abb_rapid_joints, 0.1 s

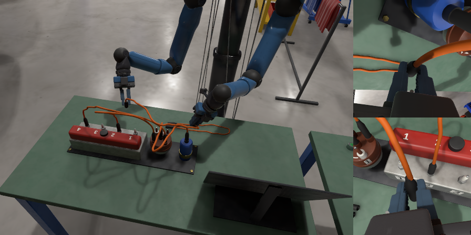R joints 48 12 110 41 -99 -57, 495 -458 201, 65 24 -72, 40 -92 5, 17. L joints -29 27 86 24 -101 55, 509 -128 150, -4 -43 -90, 32 -86 40, 16. Torso joints 786. Base. Camera 1288 -94 930, -71 -11 -70, -18 98 3
T_ROB_R: MoveAbsJ [47.6,12.1,110.2,40.6,-99.4,-57.0], vmax, fine, tool0;
T_ROB_R: g_MoveTo 16.7;
T_ROB_L: MoveAbsJ [-29.4,26.7,85.9,23.9,-100.7,54.6], vmax, fine, tool0;
T_ROB_L: g_MoveTo 16.4;
Set_torso [786.5];
Set_base [0.0,0.0,0.0];

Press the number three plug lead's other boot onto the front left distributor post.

T_ROB_R: MoveAbsJ [52.6,14.5,102.1,45.7,-91.0,-58.1], vmax, fine, tool0;
T_ROB_R: g_MoveTo 0.0;
T_ROB_L: MoveAbsJ [-33.0,27.0,88.6,18.7,-99.4,46.4], vmax, fine, tool0;
T_ROB_L: g_MoveTo 0.0;
Set_base [0.0,0.1,0.0];
